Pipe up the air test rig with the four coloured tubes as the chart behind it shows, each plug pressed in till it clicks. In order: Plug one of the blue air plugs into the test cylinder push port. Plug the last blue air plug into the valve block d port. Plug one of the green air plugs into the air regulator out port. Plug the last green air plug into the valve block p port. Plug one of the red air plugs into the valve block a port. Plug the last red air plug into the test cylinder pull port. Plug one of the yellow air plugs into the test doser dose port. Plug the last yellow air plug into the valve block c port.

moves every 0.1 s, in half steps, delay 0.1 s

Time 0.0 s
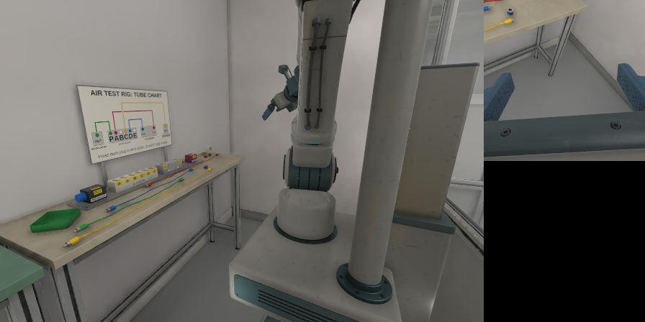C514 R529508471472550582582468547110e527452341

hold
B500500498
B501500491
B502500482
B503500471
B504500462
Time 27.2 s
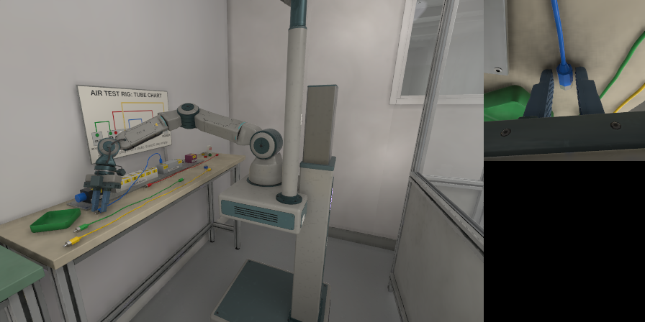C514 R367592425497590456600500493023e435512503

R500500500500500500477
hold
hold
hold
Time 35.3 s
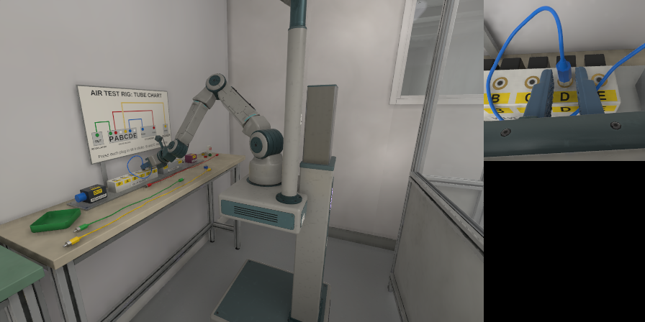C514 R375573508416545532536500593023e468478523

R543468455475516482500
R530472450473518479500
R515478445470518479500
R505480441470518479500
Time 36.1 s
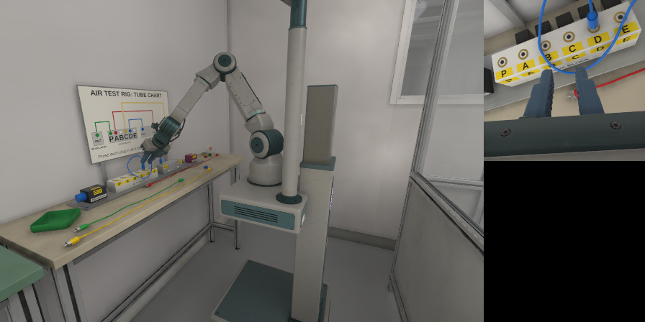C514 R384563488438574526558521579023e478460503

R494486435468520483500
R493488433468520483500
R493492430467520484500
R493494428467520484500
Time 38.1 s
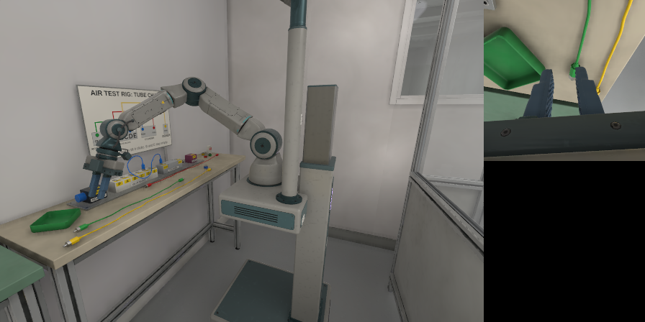C514 R374575413479592466596513477023e443487491

R490530444486520488500
R492522459492514491500
R495512477496506496500
hold
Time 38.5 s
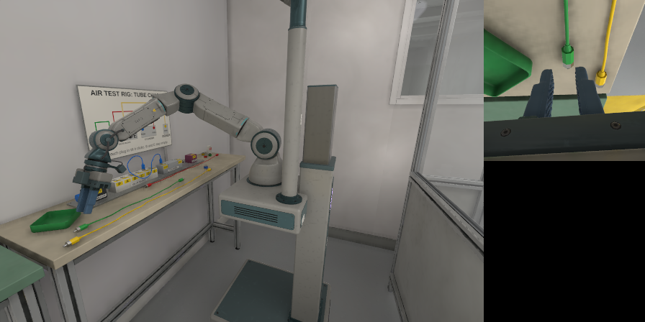C514 R372581401483590460593501463023e438494484

R500500500
hold
hold
R499518493499502501500
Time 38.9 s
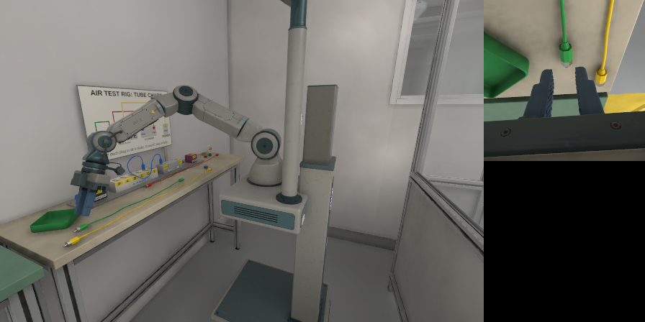C514 R372581400483590460592500462023e437495483

R498534486
R499544484499502499500
R499538490
R500532497
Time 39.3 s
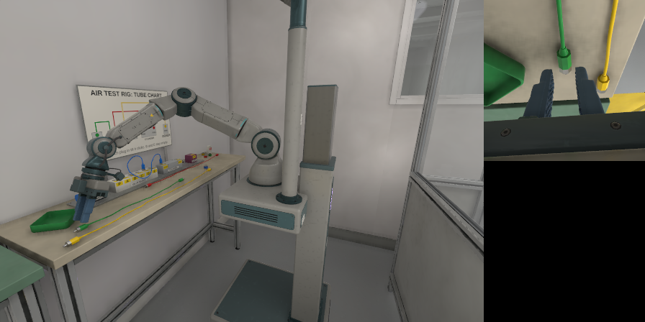C514 R371587397483590459592500461023e435498481

R499522499
R500514500
hold
hold
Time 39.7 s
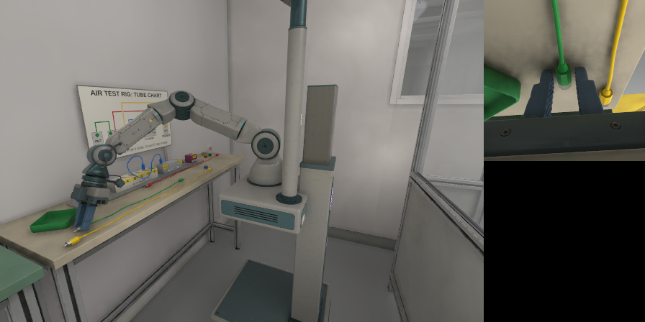C514 R371592397483590459592500461023e434500480

R500500500499500501477
hold
R500500500500500500500
hold
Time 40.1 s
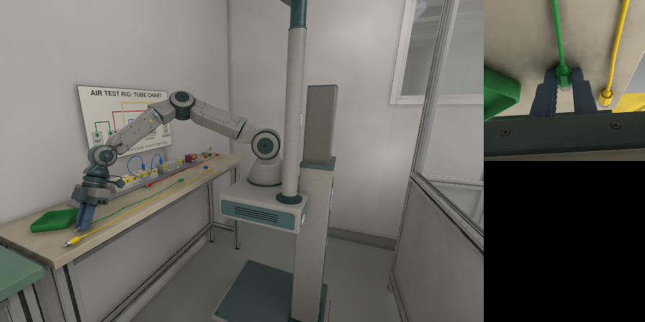C514 R371592397482589458592500461015e434500481

R500496500
R498478504501498501500
R497458508506496503500e510482507
R497448511514490506500
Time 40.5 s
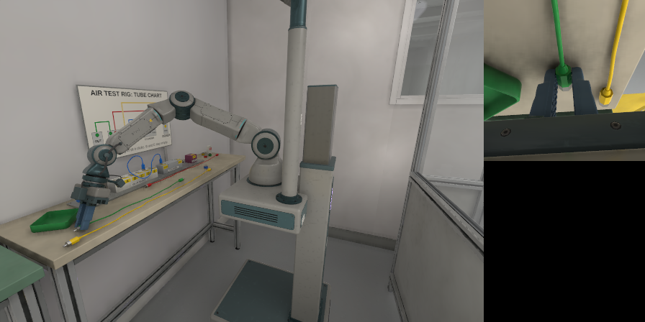C514 R371591397483590459592500461015e434500481

R495448510522482509500
R495450510528476513500
R495452513531476513500
R495454515532476514500
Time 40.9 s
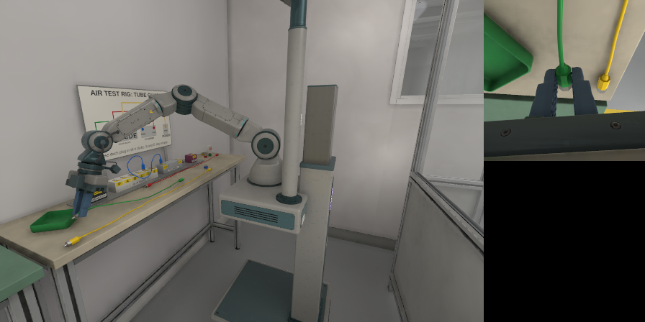C514 R370580399481593469596511472015e437494478

R495454518530476515500
R495458524529476514500
R495460527531476513500
R493464531531474513500
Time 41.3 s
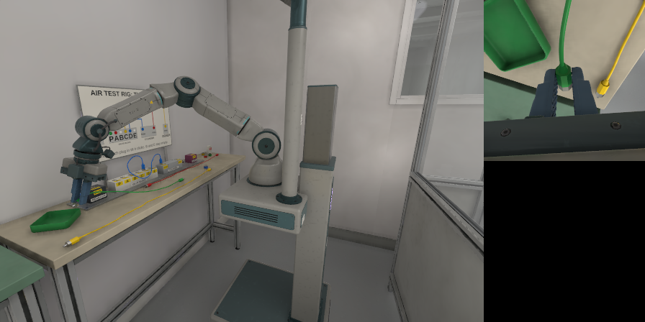C514 R369571403475596485597524492015e441487473

R493468534532474514500
R494472538530476515500
R495476539530476515500
R495480542531476513500
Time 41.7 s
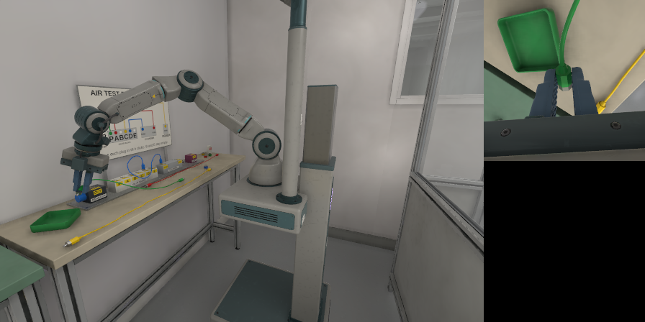C514 R368565410467594500593533516015e445481471

R494482546531476513500
R492486545531476513500
R492488548530476515500
R494492546530474515500
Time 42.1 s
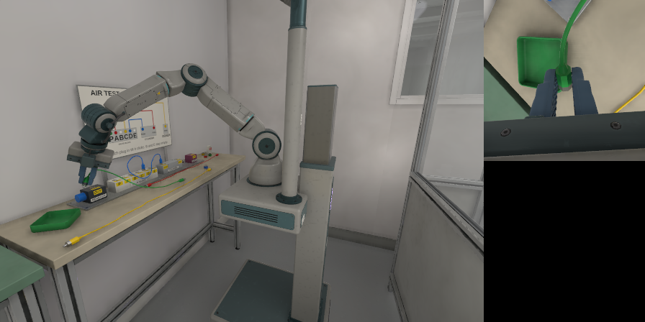C514 R366561418456589513585536538015e449476470

R492492548531474513500
R490492545531476513500
R487494545529476514500
R485494543530476515500
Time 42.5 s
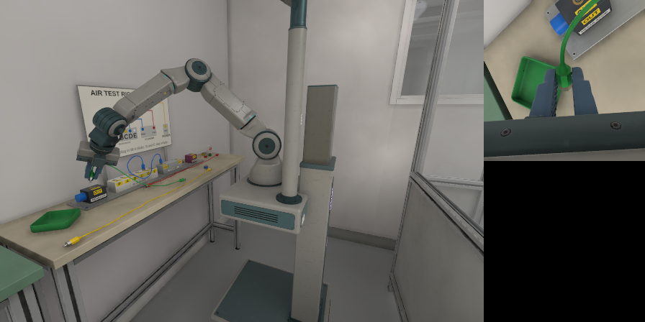C514 R365560427446582521574534558015e452472471

R484494545530476515500
R480496543531476513500
R476498541531476513500
R470498538529474514500
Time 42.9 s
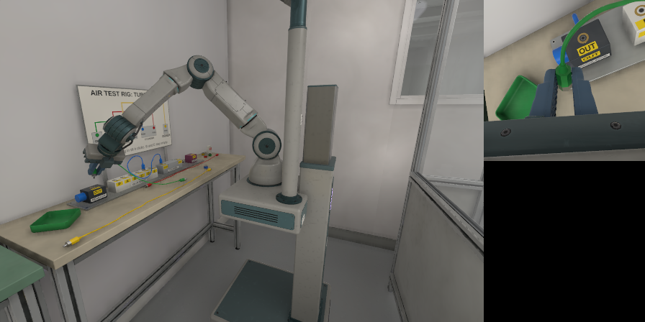C514 R361559437433569527558526578015e455470471

R469502534530474515500
R467502533530476515500
R465506530529476514500
R460516531528478513500
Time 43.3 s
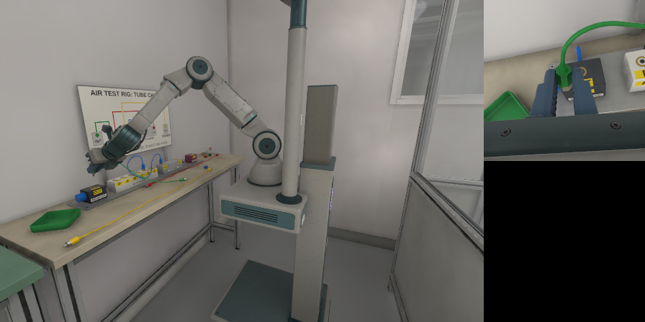C514 R355559443423557528543515589015e454471471

R459528532524480511500
R466538525515488508500
R478538515
R490526507
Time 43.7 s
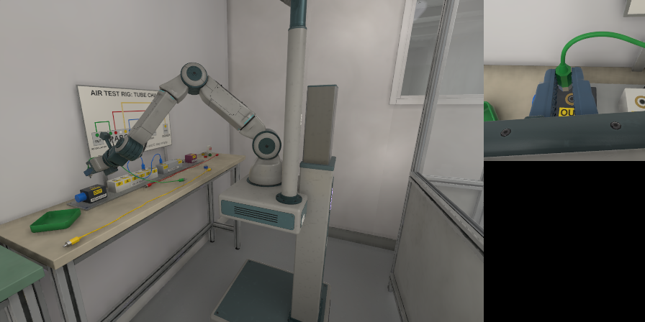C514 R346564450414545525528500596015e448477473

hold
hold
hold
hold
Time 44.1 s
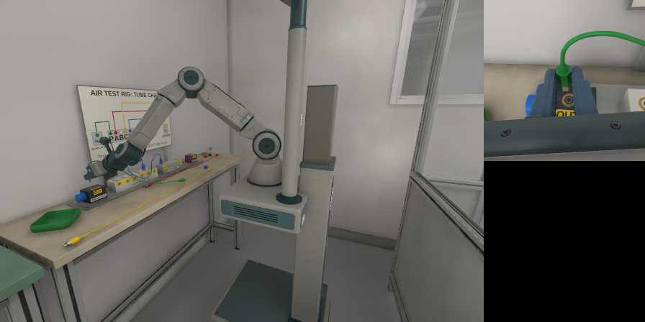C514 R345567450414544525528500596015e446479473

hold
hold
hold
R501502499
R503506500
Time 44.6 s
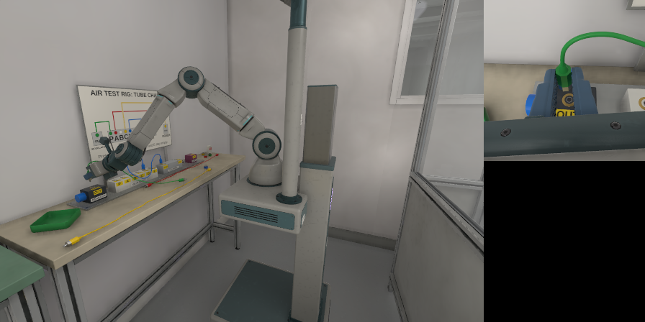C514 R345568450414544525528500596015e446479473

R506510500
R506512503
R504512502
R504512502
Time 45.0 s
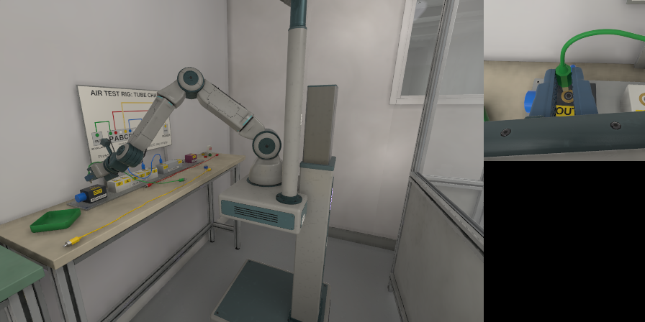C514 R346569450414545525528500596015e446480473

R504510502
R501510501
R497510500
R494512500
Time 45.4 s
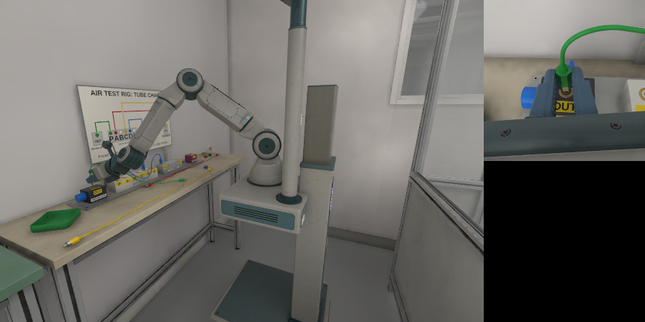C514 R347571451414544525528500596015e445481473

R496512501
R499512501
R500510500
R501512499
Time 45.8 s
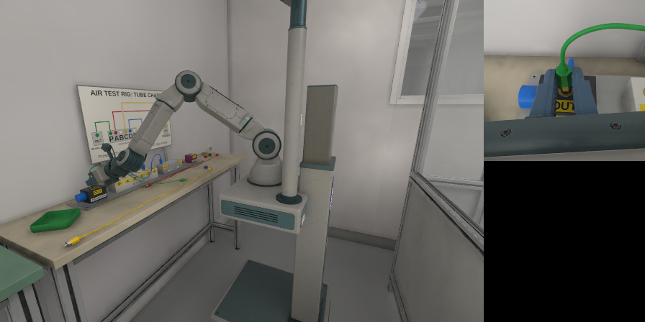C514 R346574451414544525528500596015e443483473

R501516499
R501518499
R501520499
R501524499499498496500
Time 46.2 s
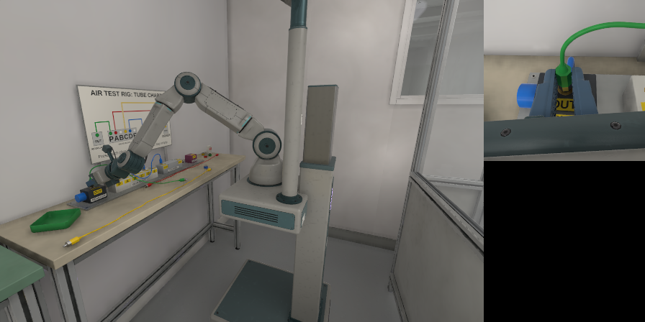C514 R346575451413543525528500596015e443484473

R501528499
R501528499
R501530499
R501534499
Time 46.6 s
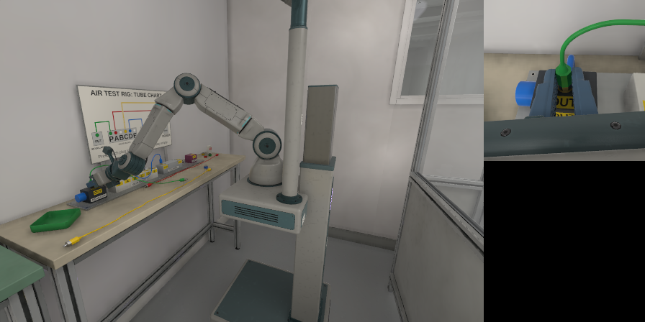C514 R346576451413542525527500596015e442485473

R499504499500500497500
R499504499499500496500
hold
hold
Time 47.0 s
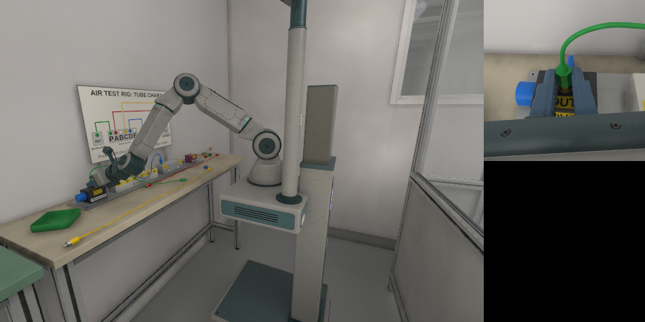C514 R346576451413543525528500596015e442485473

hold
hold
R501500499499500496500
R501498499
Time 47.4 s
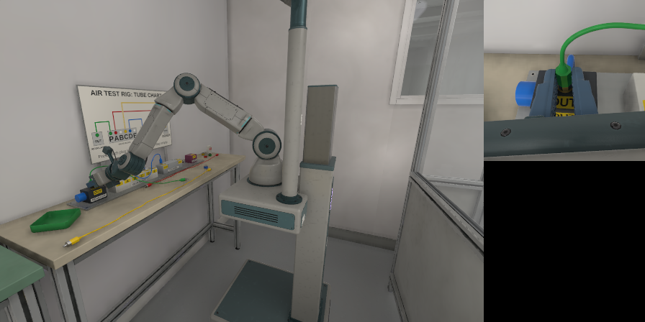C514 R346576451413543525528500596015e442485473

hold
hold
hold
hold
R501498499500500500510
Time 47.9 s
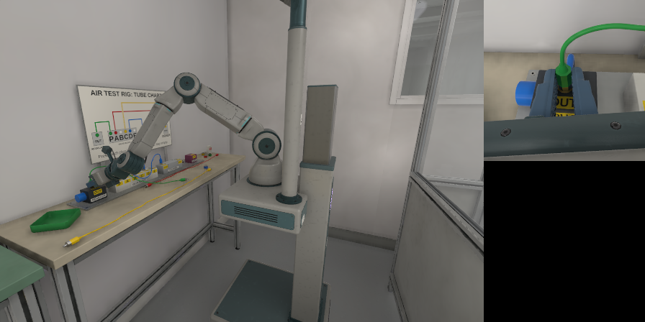C514 R346576451414544525528500596015e443484473

R501498499500500500508
hold
hold
R511496498
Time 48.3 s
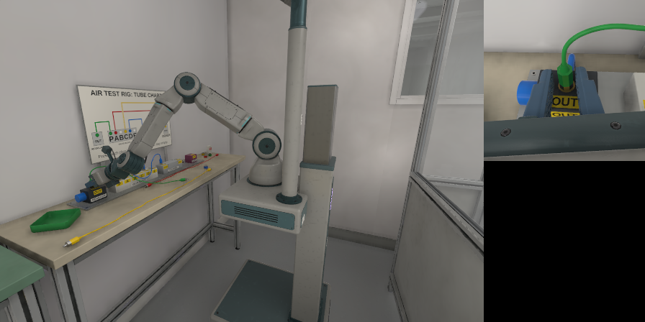C514 R346576451414544525528500596023e443484473

R530486491
R551474488500496494500
R566468489502490485500
R569466499505486476500
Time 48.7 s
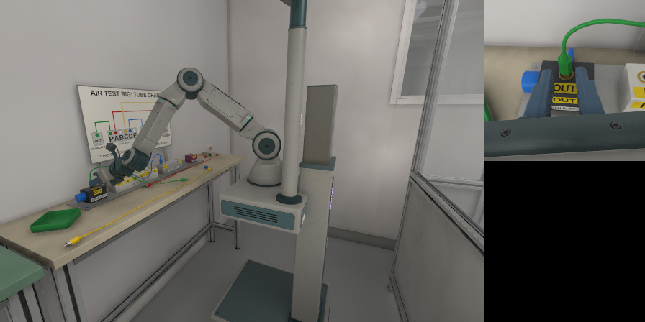C514 R353572449415547523526499597023e446480473

R568470509508484471500
R560474521510482466500
R555478531510482464500
R552480539509482465500
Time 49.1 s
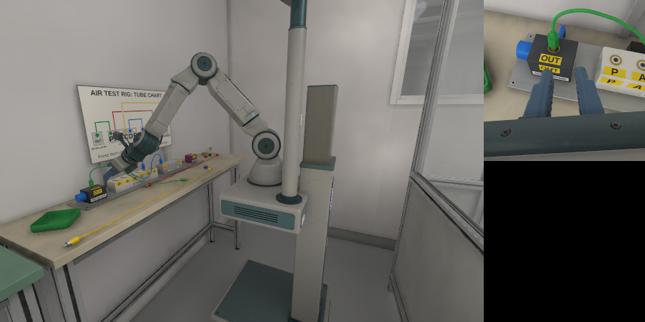C514 R366566451423562517513489599023e459467475

R552482542509482465500
R551482543509482465500
R549480545509482465500
R548484546509480465500
